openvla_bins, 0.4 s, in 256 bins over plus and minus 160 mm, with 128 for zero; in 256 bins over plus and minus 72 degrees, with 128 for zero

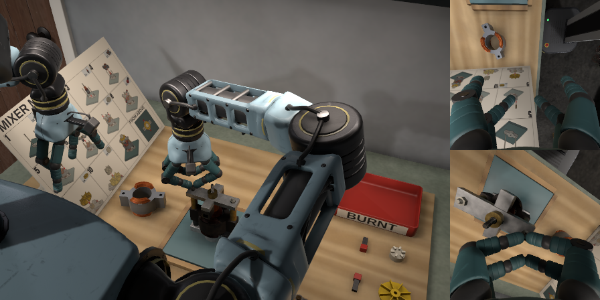R -67 71 910, 2 77 64, -99 9 -8, 1, tips 19 -8 109, 19 9 108, -19 6 108, -19 -6 108. L -306 26 870, 2 77 63, -39 59 -71, 112, tips 19 64 132, 19 -71 129, -19 -24 131, -19 24 131. Base. Camera 780, -1 -77 -64

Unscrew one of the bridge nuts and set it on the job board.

119 133 124 127 67 78 0 128 130 127 128 127 128 128 126 128 128 130 128 128 128 128 128 128 128 255 128 128 128 128 128 128 128 128 128 128 128 128 128 128 128
